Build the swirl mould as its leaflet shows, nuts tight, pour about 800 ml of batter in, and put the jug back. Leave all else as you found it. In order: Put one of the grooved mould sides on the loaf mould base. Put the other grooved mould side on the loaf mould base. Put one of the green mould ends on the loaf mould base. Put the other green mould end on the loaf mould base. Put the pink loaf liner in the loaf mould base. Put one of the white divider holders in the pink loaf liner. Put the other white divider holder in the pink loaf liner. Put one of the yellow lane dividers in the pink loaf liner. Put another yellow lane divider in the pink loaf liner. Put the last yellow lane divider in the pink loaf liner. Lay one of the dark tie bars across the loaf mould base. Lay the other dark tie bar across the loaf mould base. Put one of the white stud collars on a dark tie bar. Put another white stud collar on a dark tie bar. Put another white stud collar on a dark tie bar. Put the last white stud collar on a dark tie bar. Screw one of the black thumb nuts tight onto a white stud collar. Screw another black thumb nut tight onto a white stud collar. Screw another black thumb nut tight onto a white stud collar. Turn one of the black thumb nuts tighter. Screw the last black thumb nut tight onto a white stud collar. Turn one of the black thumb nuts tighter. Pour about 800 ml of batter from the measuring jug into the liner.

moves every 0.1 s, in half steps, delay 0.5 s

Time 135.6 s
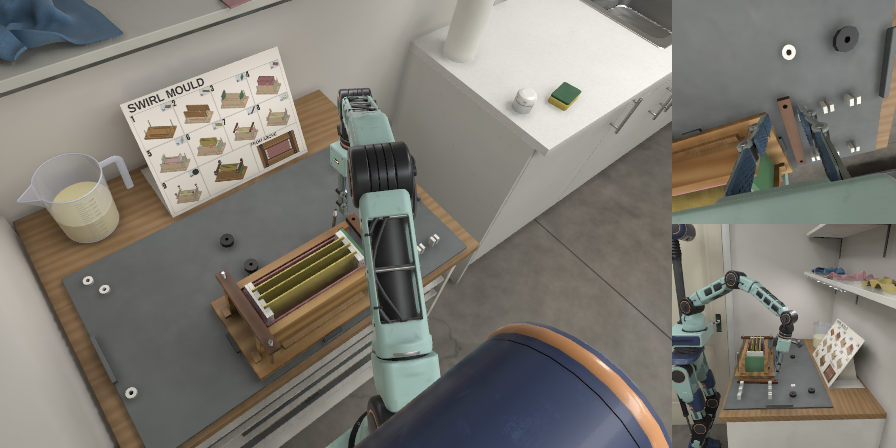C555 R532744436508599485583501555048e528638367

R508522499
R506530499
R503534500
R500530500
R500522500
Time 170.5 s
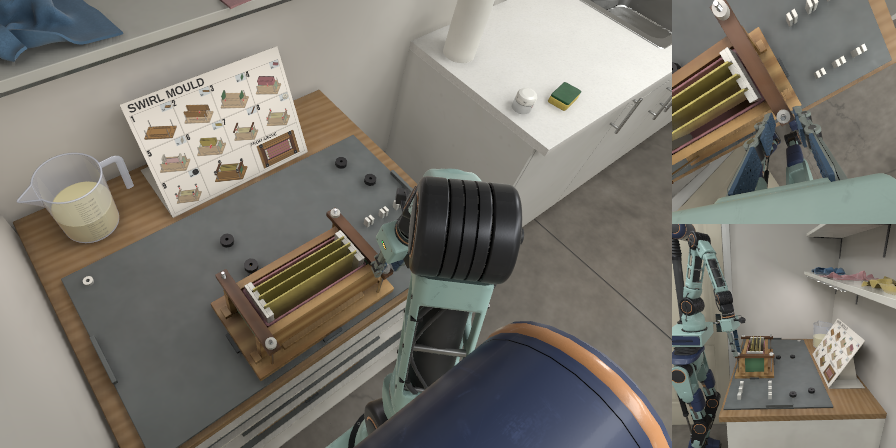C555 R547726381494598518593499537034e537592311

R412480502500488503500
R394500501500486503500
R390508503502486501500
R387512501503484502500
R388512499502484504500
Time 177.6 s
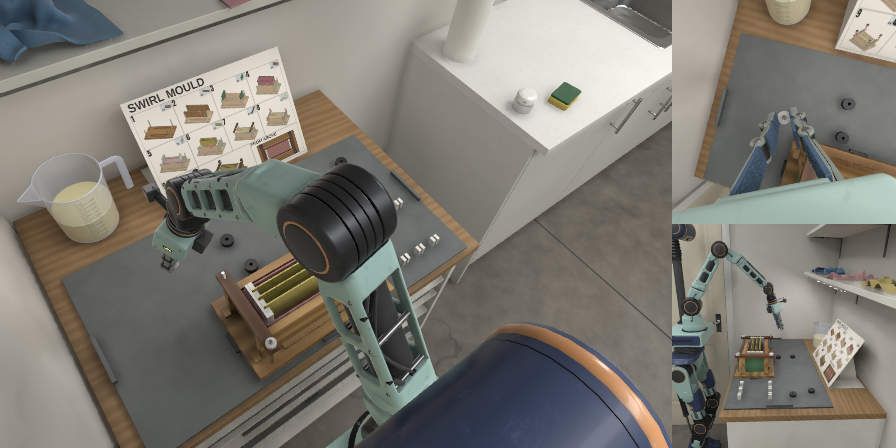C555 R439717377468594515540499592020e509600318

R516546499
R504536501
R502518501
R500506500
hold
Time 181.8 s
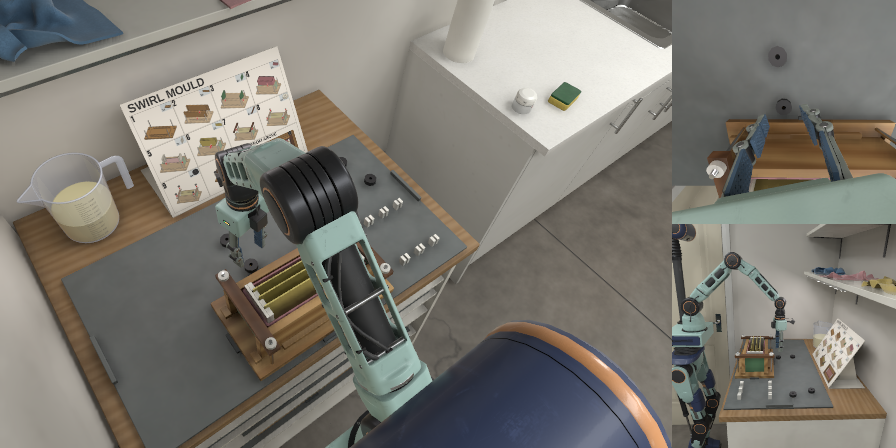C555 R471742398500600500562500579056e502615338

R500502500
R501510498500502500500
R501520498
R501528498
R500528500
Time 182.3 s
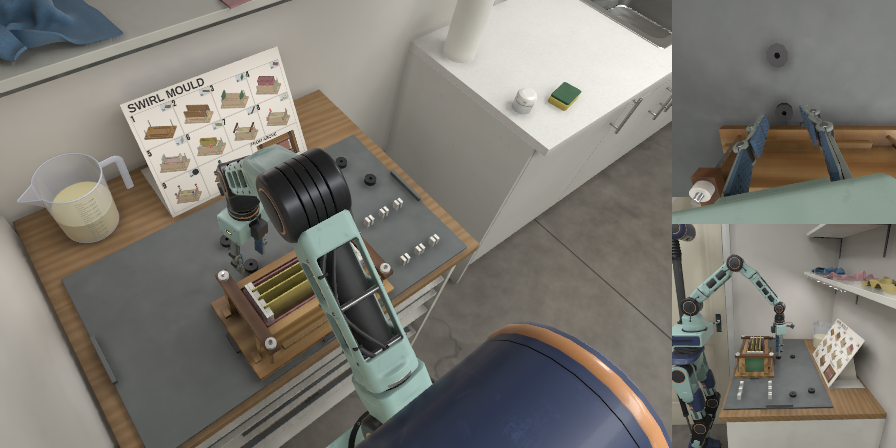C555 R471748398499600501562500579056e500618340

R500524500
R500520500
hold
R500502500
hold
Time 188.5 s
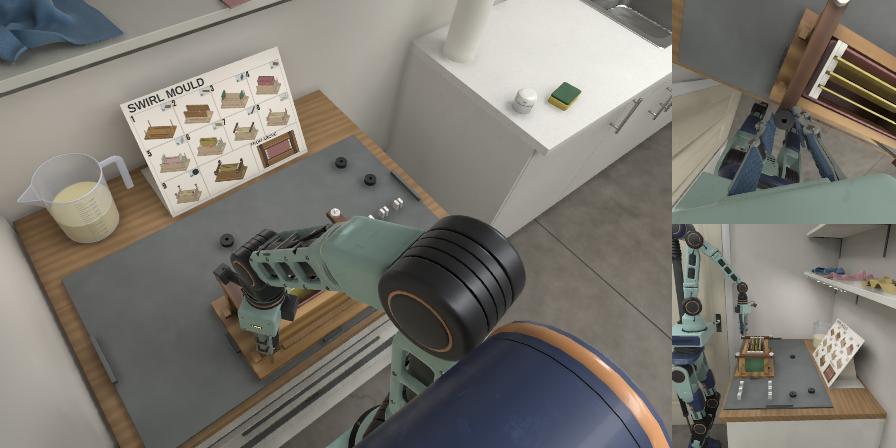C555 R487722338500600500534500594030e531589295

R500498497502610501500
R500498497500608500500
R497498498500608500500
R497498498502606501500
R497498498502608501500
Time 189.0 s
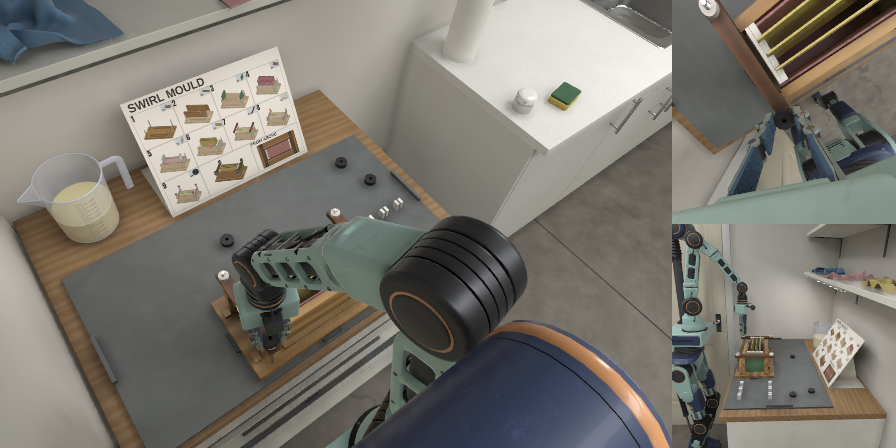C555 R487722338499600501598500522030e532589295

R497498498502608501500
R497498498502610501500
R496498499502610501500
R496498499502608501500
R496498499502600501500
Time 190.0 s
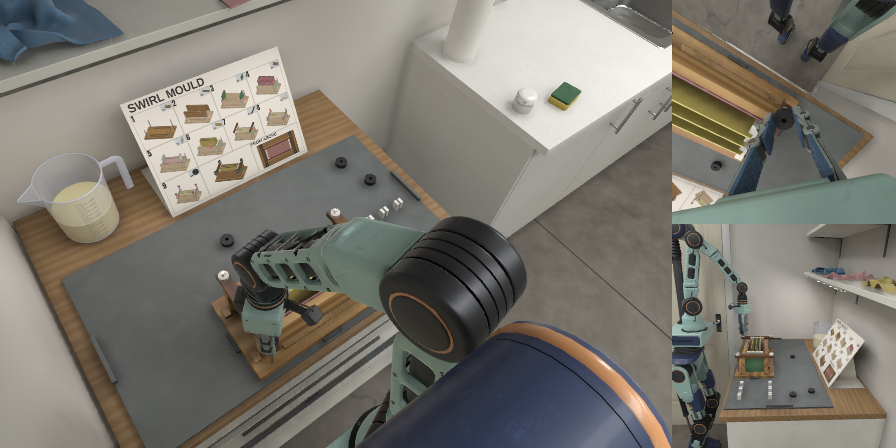C555 R488722338500600501469501405030e531589295

R496496502502464501500
R500500500500434500500
R502504501501410498500
R502502501501398498500
R501502498500394500500
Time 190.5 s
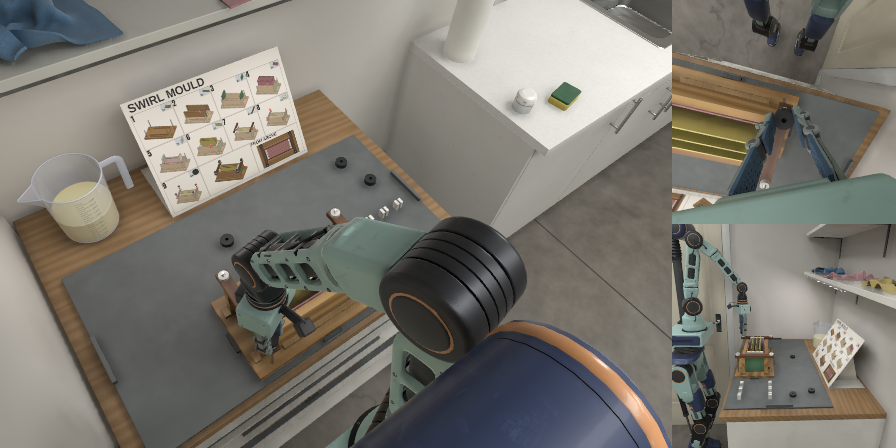C555 R487722338500600501461501408030e532589295

R500500500498396499500
R500500500498394499500
R500500500500396500500
R501500498500396500500
R500500500500394500500
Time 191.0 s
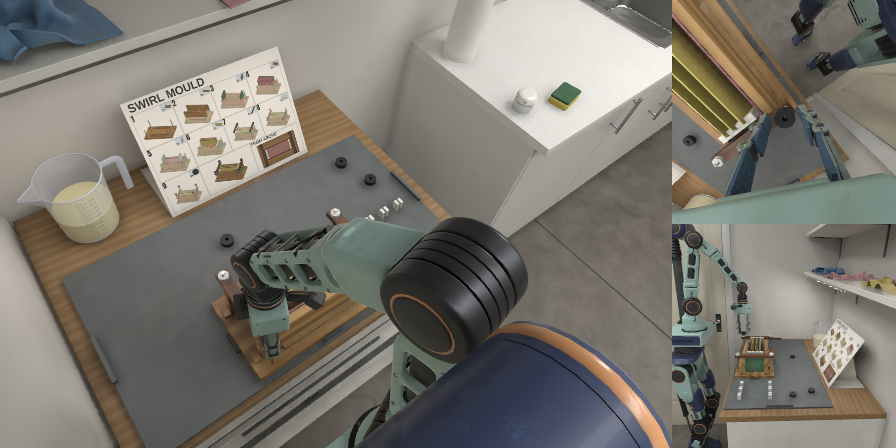C555 R487722338500600502532502405048e532589295

R499500502501394498500
R500500500501396498500
R500500500498396499500
R500500500498398499500
R500500500500396500500
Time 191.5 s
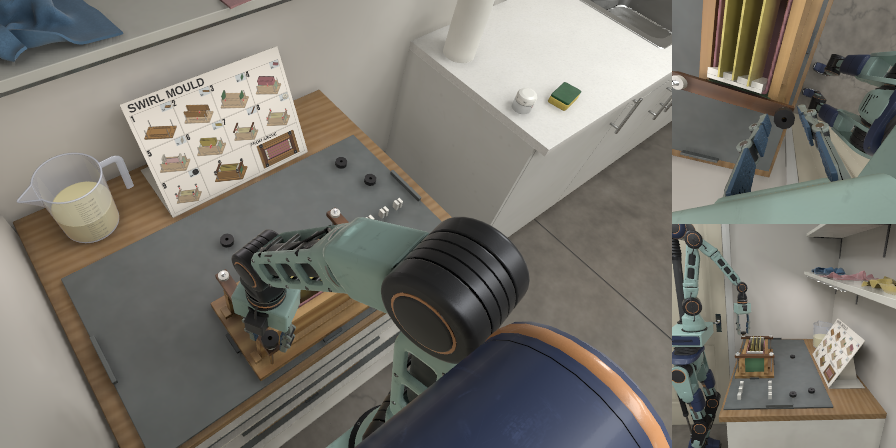C555 R487722338499600501599501484048e532589295

R500500500500396500500
R500500500500396500500
R500500500501396498500
R500500500501396498500
R500500500500394500500
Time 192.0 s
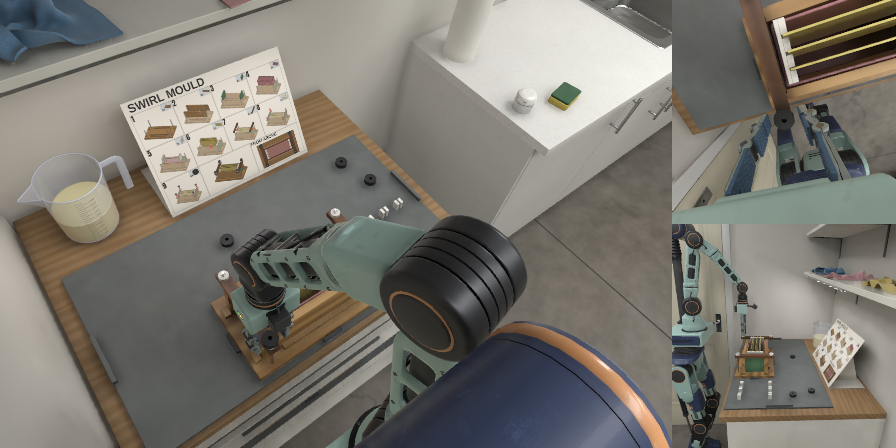C555 R487722338499600501568500573048e532589295

R500500500500396500500
R500500500500396500500
R500500500501410498460
R500500500500486500460
R500500500500564500460
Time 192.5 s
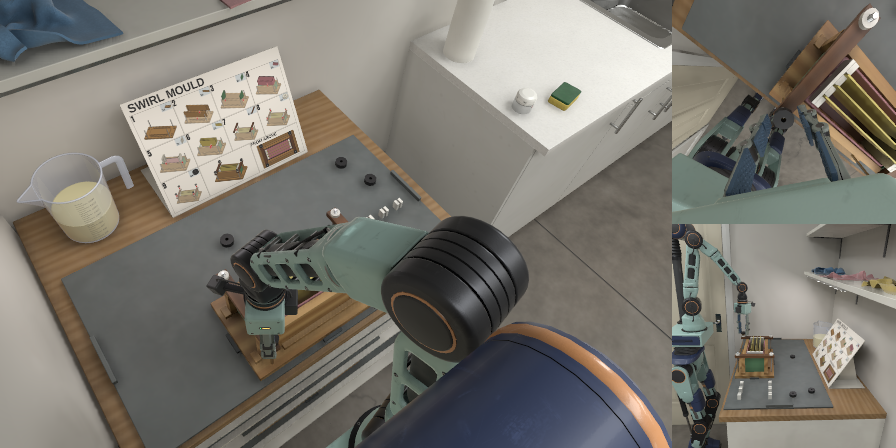C555 R487722338500600501487499599048e532589295

R500500500500602500464
R499500502500608500500
R499500502502608501500
R499500502502610501500
R499500502500608503500
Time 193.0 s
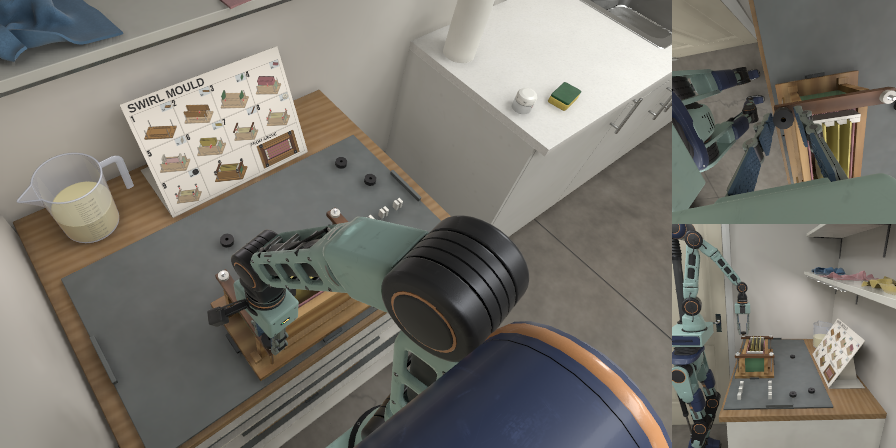C555 R487722338499600501439499579033e532589295

R499500502502610501500
R499500502502612501500
R499498502502610501500
R499498502502608501500
R499498502502608501500
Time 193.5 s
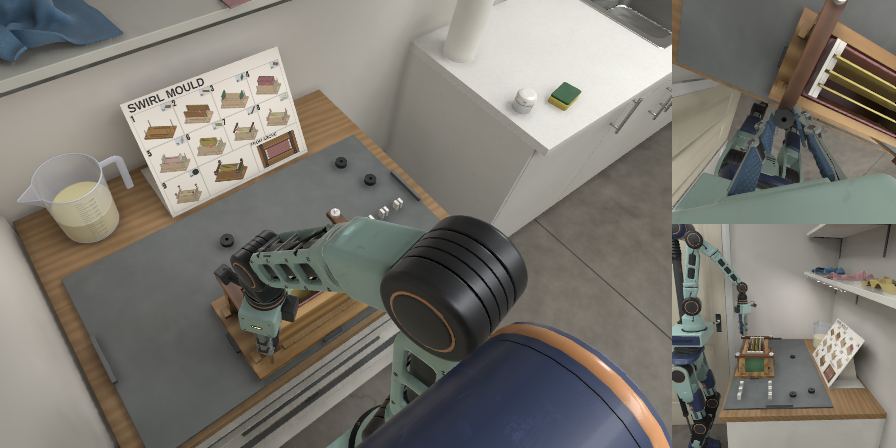C555 R487722338500600501543499590032e532589295

R499498502502610501500
R499498502502610501500
R499498502502608501500
R499498502502608501500
R499498502502608501500
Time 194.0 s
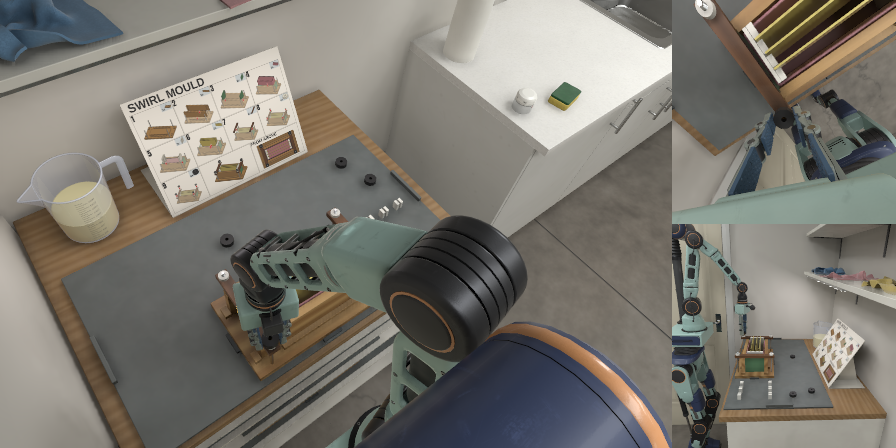C555 R487722338500600501598500520032e532589295

R499498502502610501500
R499498502502610501500
R499498502502610501500
R499498502502608501500
R499498502502604501500
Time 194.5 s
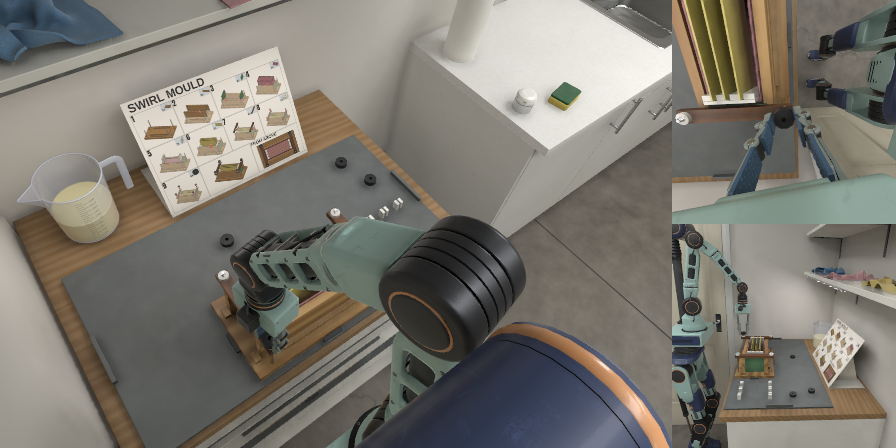C555 R487722338500600501568501427032e531589295

R499498502502564501500
hold
hold
R499498502503500500500
hold
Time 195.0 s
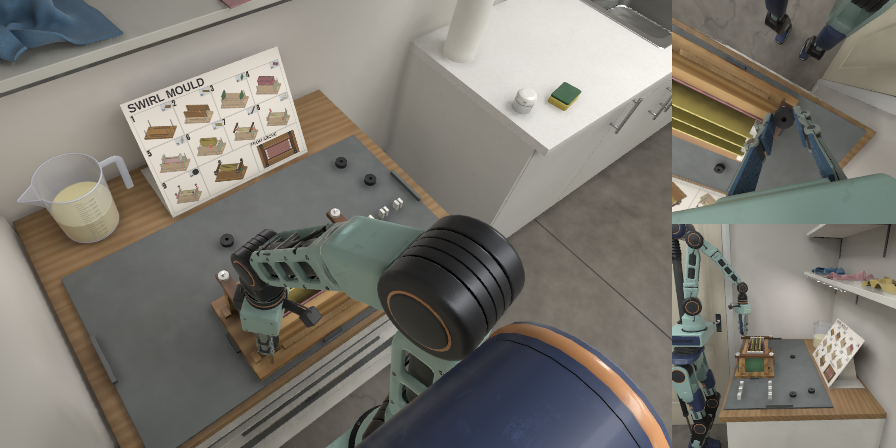C555 R487722338500600500466500406032e531589296

hold
R499498502503482500515
R499500502503462500500
R502500501503434500500
R503502500500408500500
R501500498500396500500
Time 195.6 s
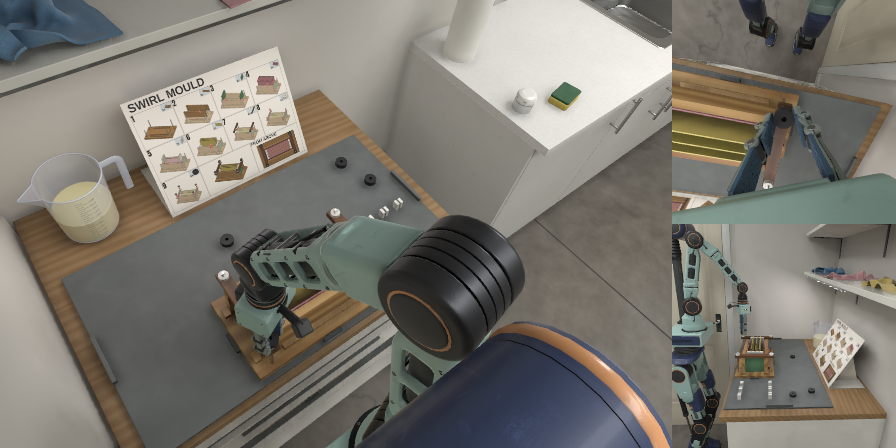C555 R487722338500600500456500410032e531589295

R501500498500396500500
R501500498501394498500
R500500500500394497500
R500500500498394499500
R500500500500396500500
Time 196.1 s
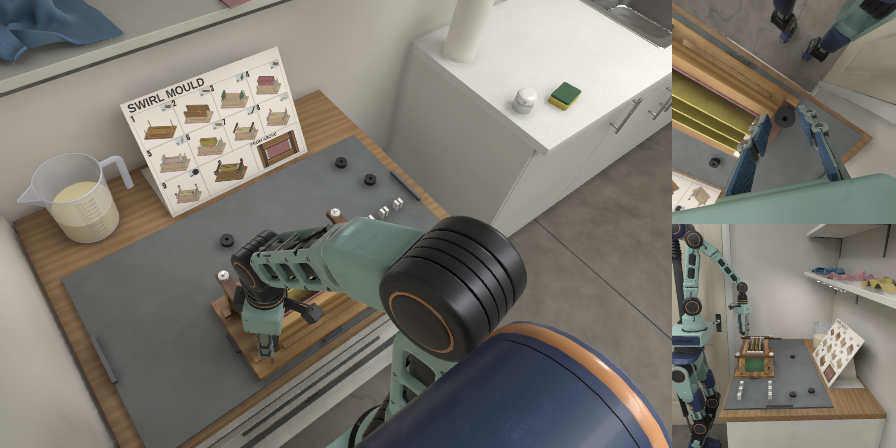C555 R487722339499600501510501401048e532589295

R500500500500394500500
R500500500500394500500
R500500500498394499500
R500500500501396498500
R500500500501394498500
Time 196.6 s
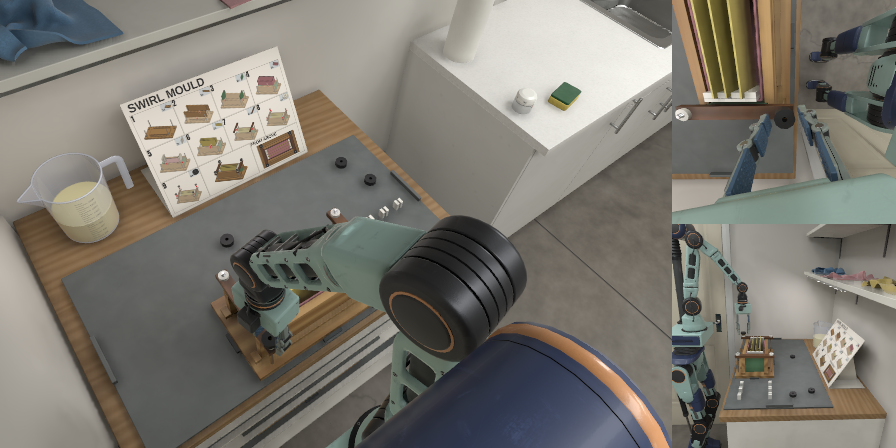C555 R487722338500600501584501445048e532589295

R500500500500394500500
R500500500498394499500
R500500500498392499500
R500500500500396500500
R500500500500396500500
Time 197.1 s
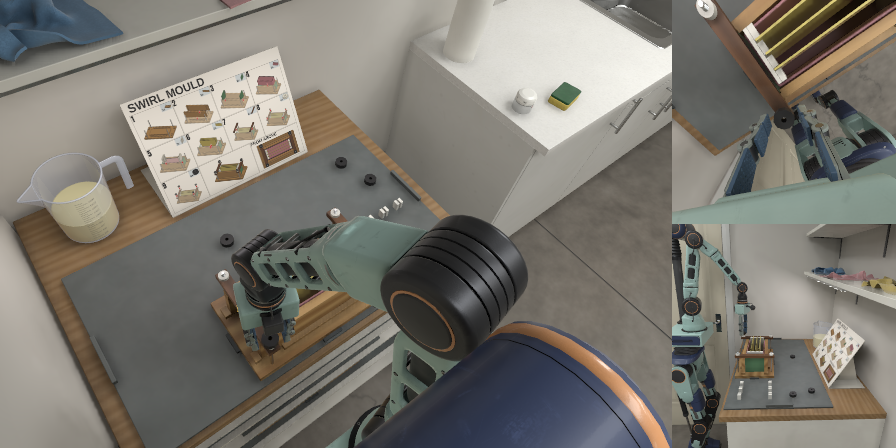C555 R487722338500600501592500539048e532589295

R500500500501394498500
R500500500501394498500
R500500500500392500500
R500500500500408500460
R500500500500482500460
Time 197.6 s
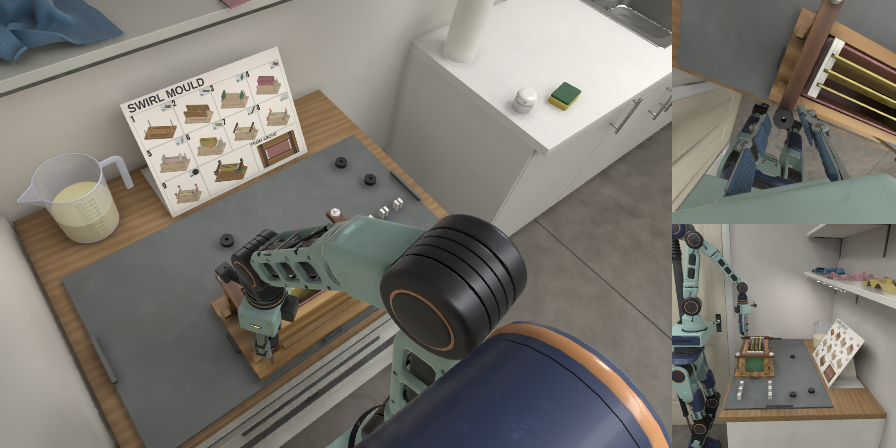C555 R487722338499600501508499600048e532589296

R500500500500564500460
R500500500500602500460
R499500502502610501500
R499500502502608501500
R499500502502608501500
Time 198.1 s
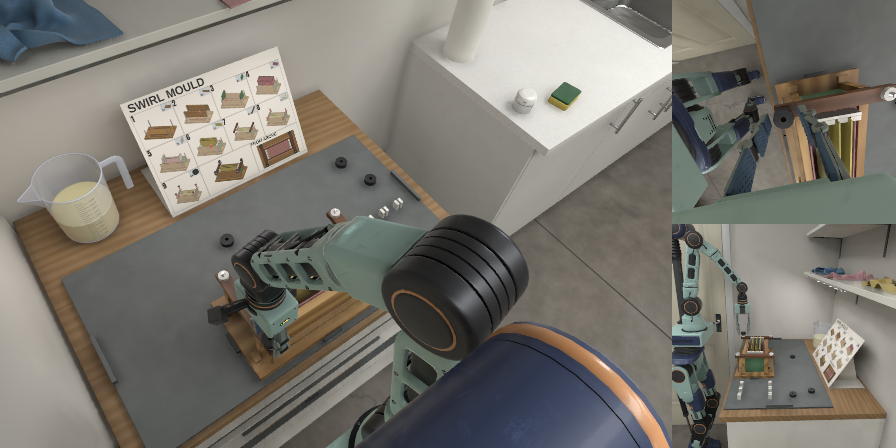C555 R487722338499600501430499571047e532589296

R499500502500610500500
R499500502502610501500
R499500502502610501500
R499500502502610501500
R499500502502608501500
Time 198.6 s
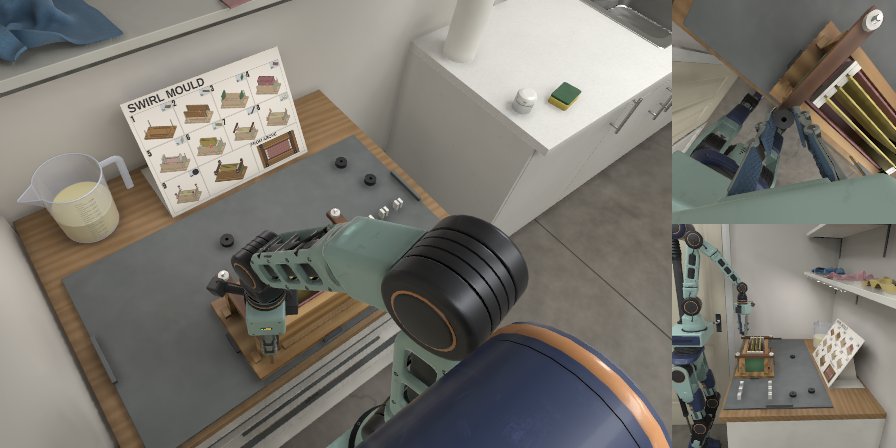C555 R487722338500600501504499600032e532589296

R499500502502610501500
R499500502502610501500
R500500503502608501500
R500500503502608501500
R500500503502610501500
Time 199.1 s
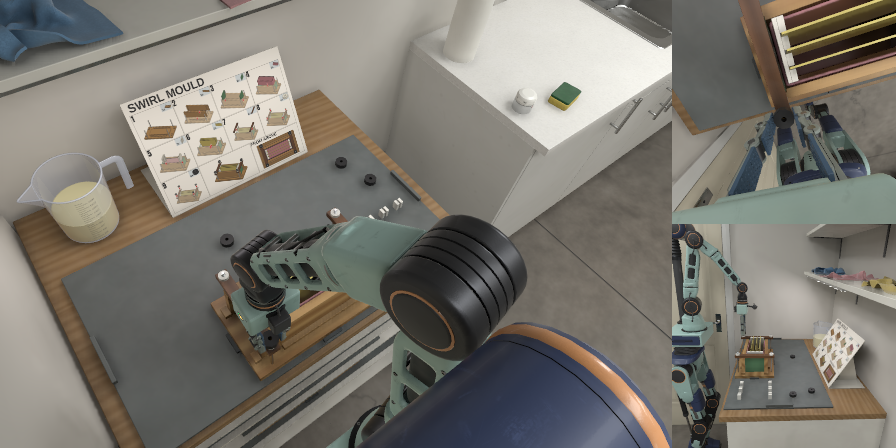C555 R487722338500600501587500549032e532589296

R500500503502608501500
R500498503502608501500
R500498503502610501500
R500498503502608501500
R499498502502610501500
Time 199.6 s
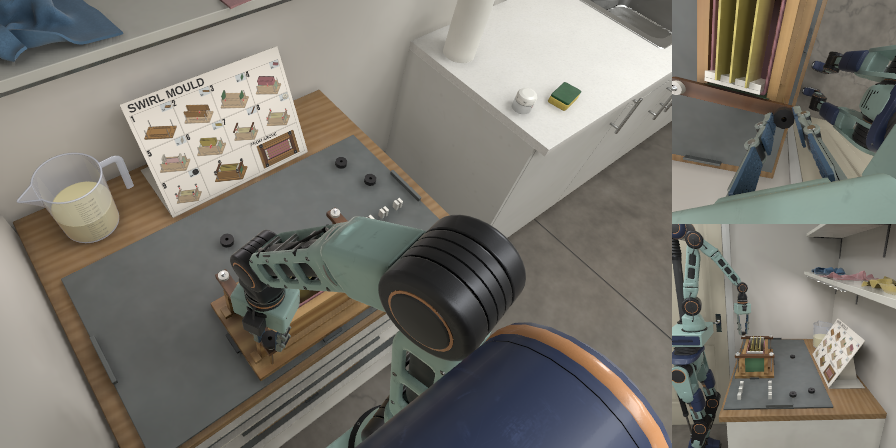C555 R487722338500600501587500451032e531589296

R499498502503602500500
R499498502503564500500
hold
hold
hold
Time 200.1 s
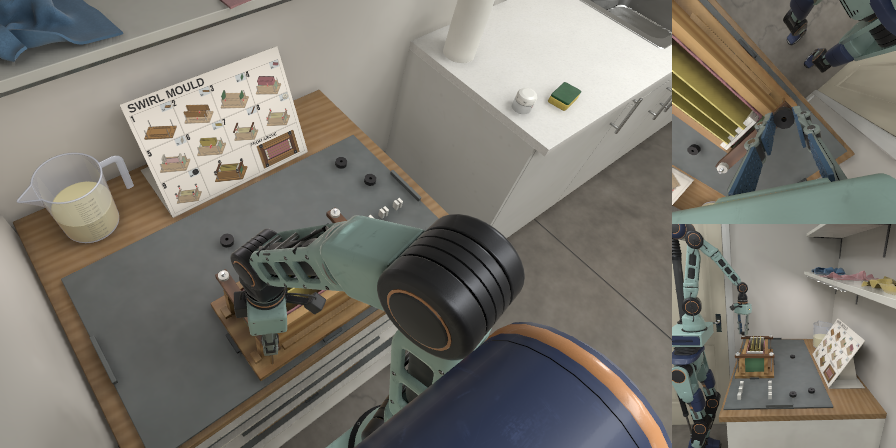C555 R487722338500600500494500400032e531589296

R499498502503484500516
R499500502503464500500
R499500502503432500500
R499500502501406498500
R500500500501396498500
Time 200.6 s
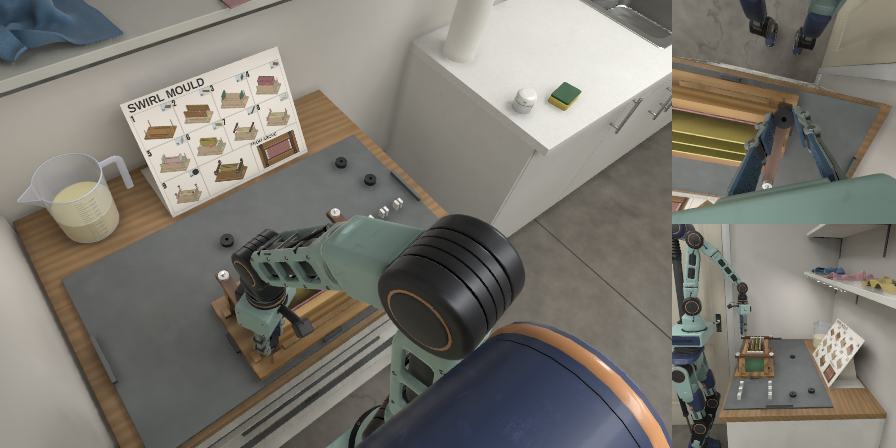C555 R487722338500600500456500410032e531589296

R501500498500394500500
R501500498500394500500
R502500501500394500500
R500500500500394500500
R500500500500394500500
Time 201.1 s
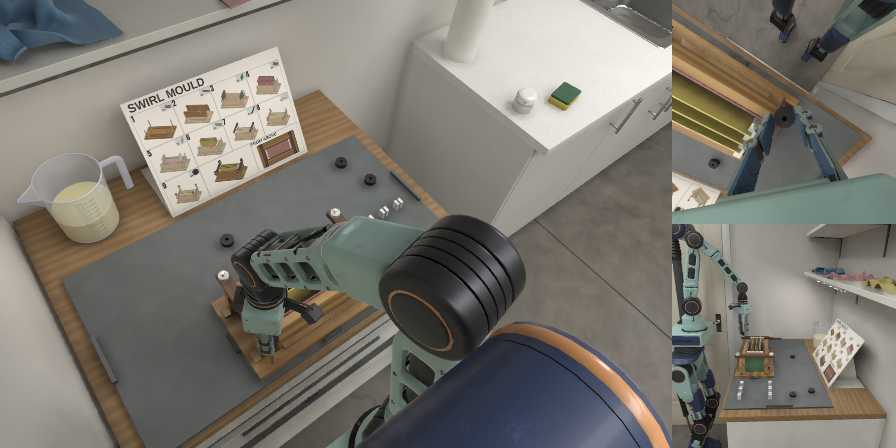C555 R487722339500600501500501400041e531589296

R500500500501396498500
R500500500501394498500
R500500500498394499500
R500500500498394499500
R500500500500396500500
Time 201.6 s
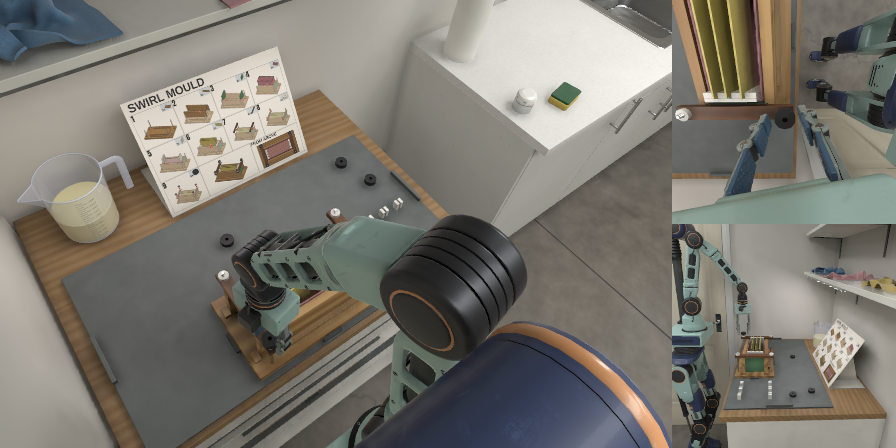C555 R487722338499600501584501446048e532589296

R500500500500394500500
R500500500501396498500
R500500500501394498500
R500500500500394500500
R500500500500396500500
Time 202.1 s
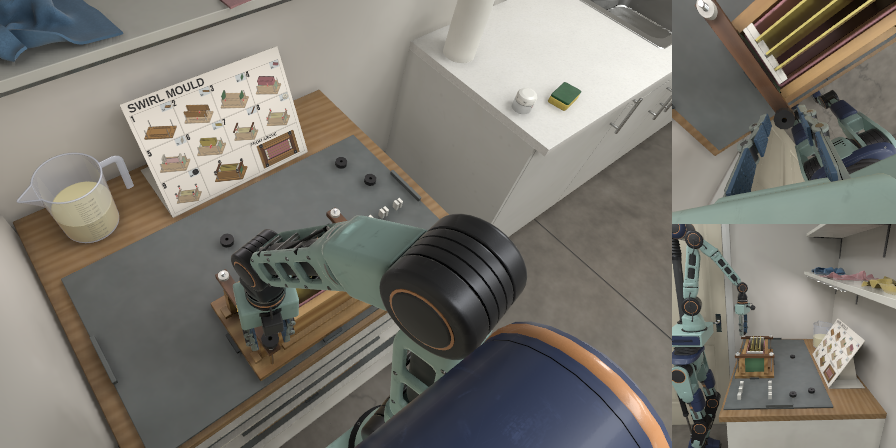C555 R487722338500600501587500549048e532589296

R500500500500394500500
R500500500500394497500
R500500500501394498500
R500500500500408500460
R502500501500484500460
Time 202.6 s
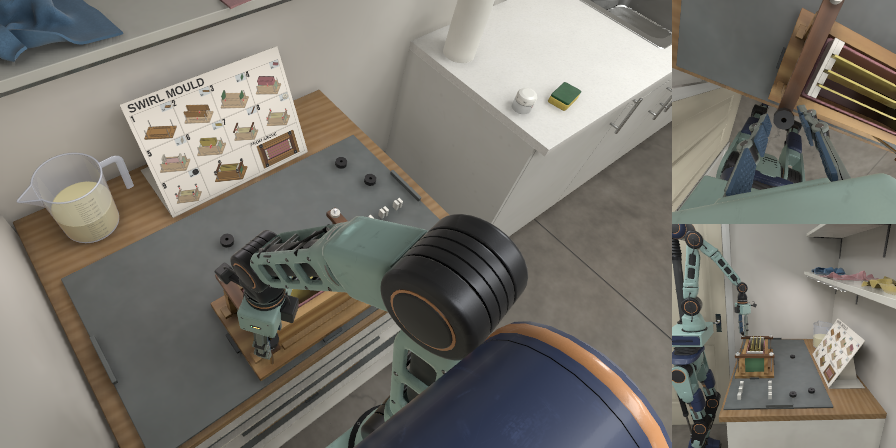C555 R487722338499600501518499598048e532589296

R500500500500564500460
R500500500500604500463
R497500500502608501500
R497500500502610501500
R499500502502612501500
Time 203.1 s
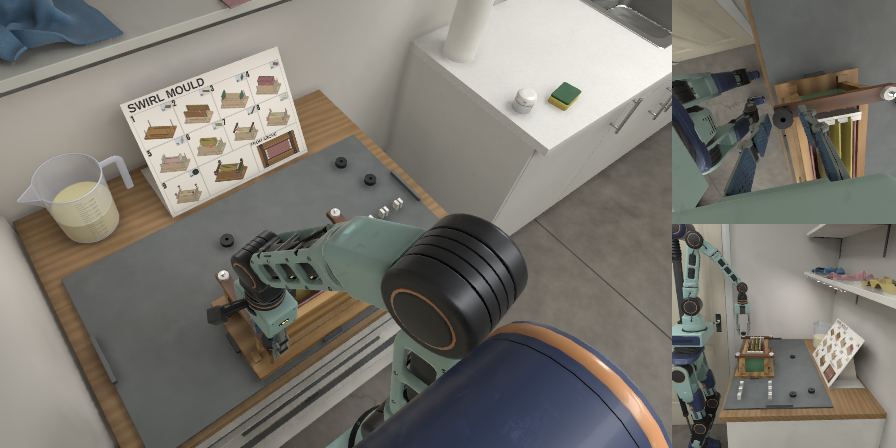C555 R487722338499600501429499570042e532589296

R498500503502610501500
R498500503502610501500
R498500503502610501500
R498500503502610501500
R498500503502610501500
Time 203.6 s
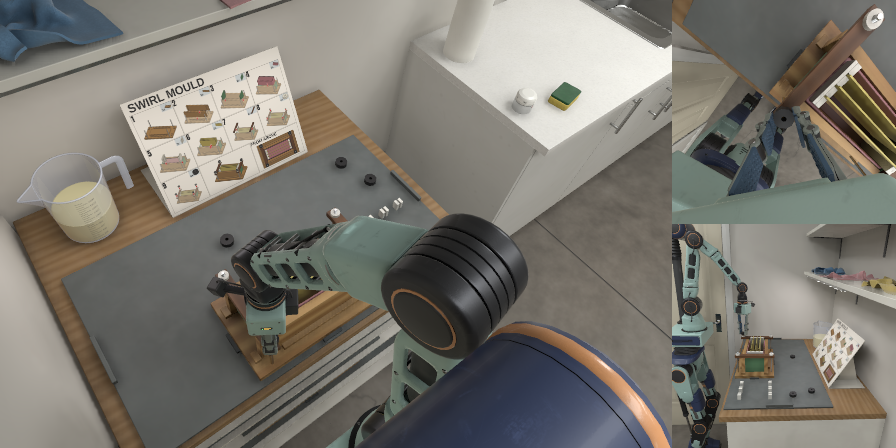C555 R487722338500600501504499600030e532589296

R498500503502608501500
R498500503502608501500
R499498504502610501500
R499498504502608501500
R500498503503610500500
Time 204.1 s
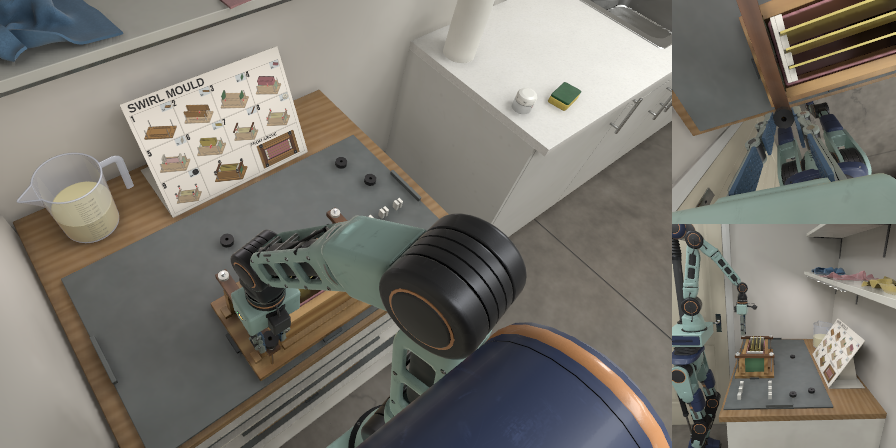C555 R487722338500600500592500539030e531589296

R500498503503610500500
R500498503503610500500
R500498503503610500500
R500498503503608500500
R500498503503610500500
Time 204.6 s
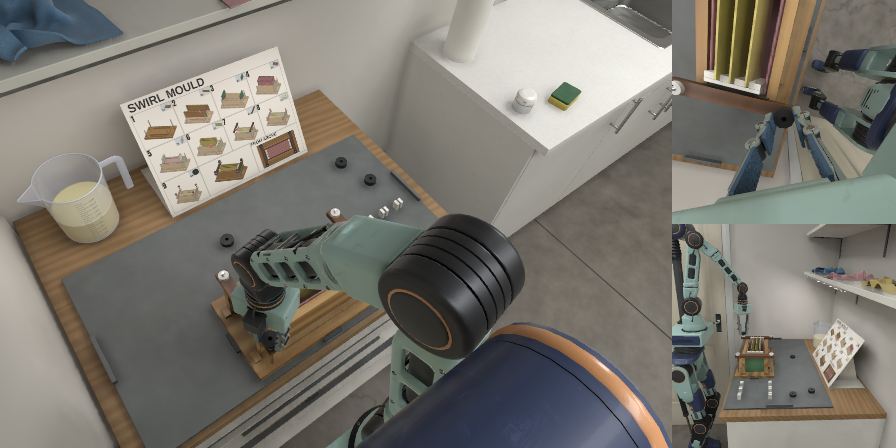C555 R487722338500600500587500451030e531589296

R500498503503602500500
R502498501503566500500
hold
hold
hold
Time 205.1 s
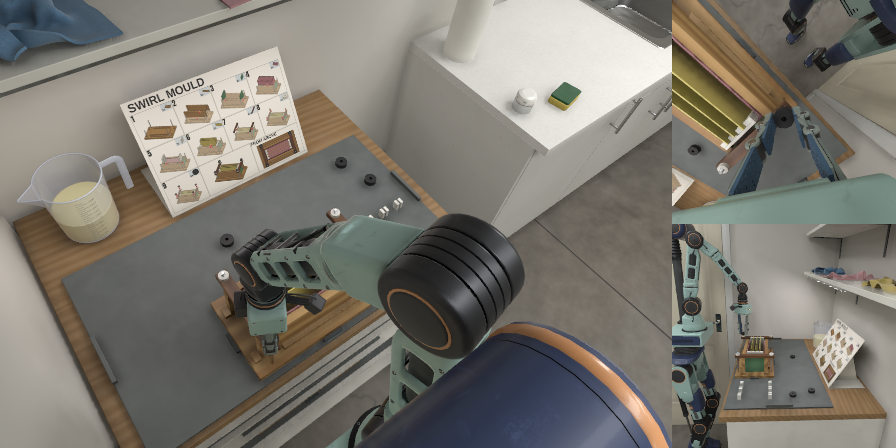C555 R487722338499600500503500400030e531589296

R500500500503484500517
R502500501501464498500
R502500501501434498500
R500500500501410498500
R498500499500396500500
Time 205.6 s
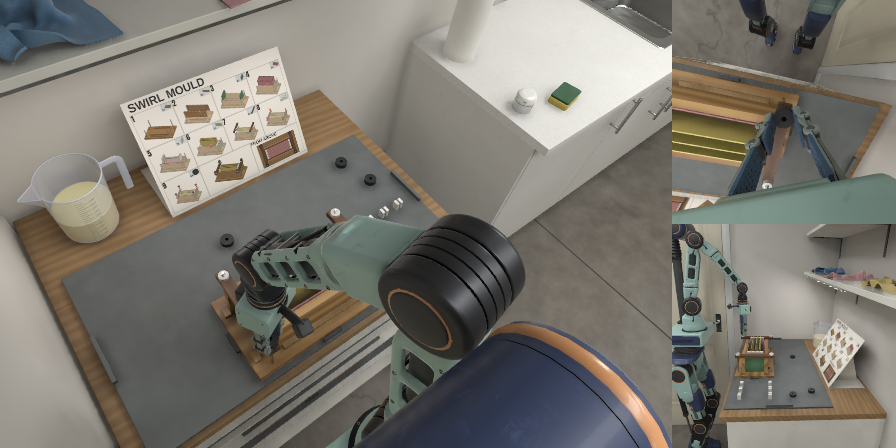C555 R487722338499600500456500410030e531589296

R500500500500396500500
R500502500500394500500
R500500500500394500500
R500500500500394500500
R500500500500396500500
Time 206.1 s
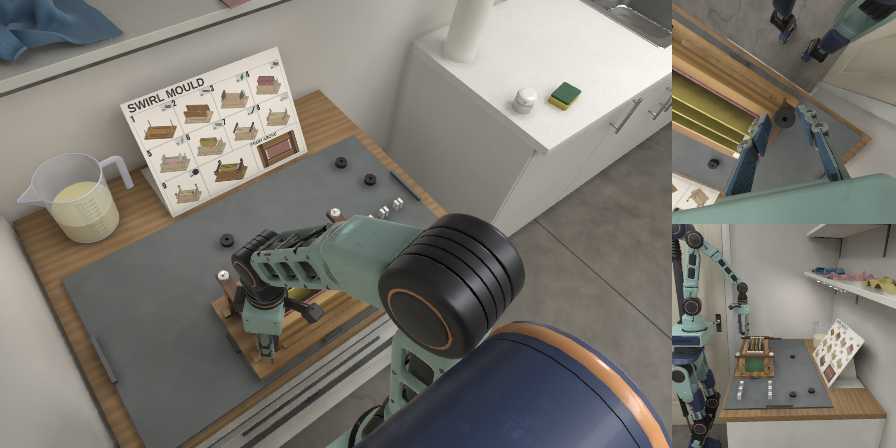C555 R487722339500600501501501400048e531589296

R500500500501396498500
R500500500501396498500
R500500500500394500500
R500500500498394499500
R500500500498396499500
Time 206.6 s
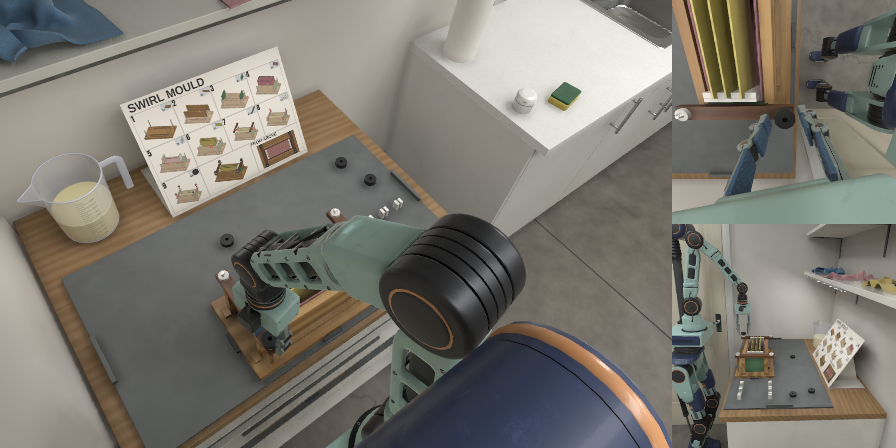C555 R487722339499600501584501446047e532589296

R500500500500394500500
R500500500500394500500
R500500500501394498500
R500500500501394498500
R500500500500396500500
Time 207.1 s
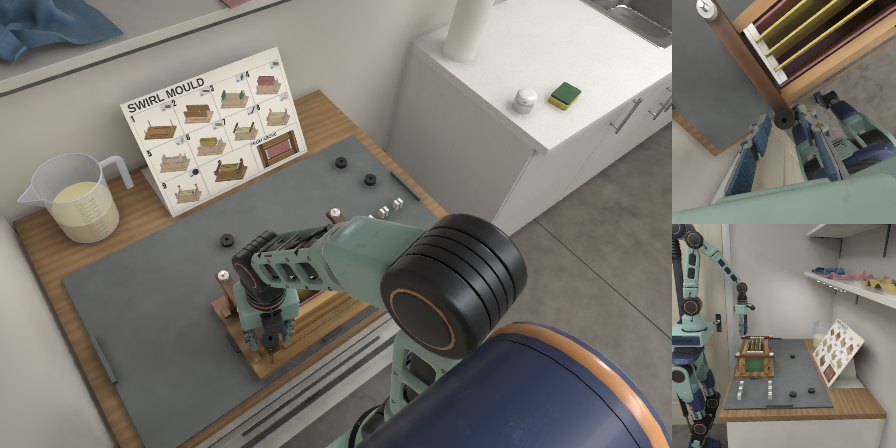C555 R487722338500600501588500548047e532589296

R500500500500396500500
R500500500500396500500
R500500500501394498500
R500500500501408498460
R500500500500482500460
